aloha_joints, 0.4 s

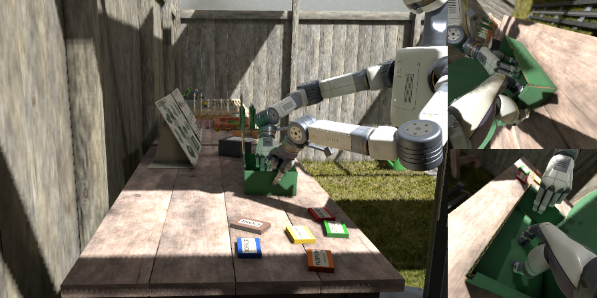R joints 72 33 -92 81 104 -48 -48, 561 -64 17, 1 0 -100, 10 100 0, 42, tips 16 19 124, 24 76 125, 6 76 125, -10 40 65, -21 39 58. L joints 55 42 -66 97 79 -51 -60, 571 99 48, 43 -2 -90, 10 99 2, 21, tips 15 -30 123, 23 -67 125, 6 -65 124, -10 -41 62, -21 -40 56. Torso joints 660. Base. Camera 789 1378 428, -4 -98 -21, -100 4 0
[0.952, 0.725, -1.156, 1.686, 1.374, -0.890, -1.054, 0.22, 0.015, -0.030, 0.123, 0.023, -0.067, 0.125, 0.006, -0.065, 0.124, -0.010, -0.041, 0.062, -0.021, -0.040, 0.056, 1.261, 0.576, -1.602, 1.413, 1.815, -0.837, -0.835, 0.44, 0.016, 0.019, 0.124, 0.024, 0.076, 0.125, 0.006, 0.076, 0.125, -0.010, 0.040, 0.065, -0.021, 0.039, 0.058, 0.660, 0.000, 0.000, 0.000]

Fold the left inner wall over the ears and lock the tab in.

[0.852, 0.750, -1.059, 1.623, 1.618, -0.800, -1.273, 0.03, 0.016, -0.041, 0.120, 0.023, -0.059, 0.123, 0.006, -0.060, 0.123, -0.010, -0.041, 0.061, -0.022, -0.040, 0.055, 1.239, 0.572, -1.603, 1.391, 1.820, -0.830, -0.861, 0.46, 0.015, 0.018, 0.124, 0.024, 0.076, 0.126, 0.006, 0.077, 0.125, -0.010, 0.040, 0.065, -0.021, 0.040, 0.059, 0.659, 0.000, 0.000, 0.000]
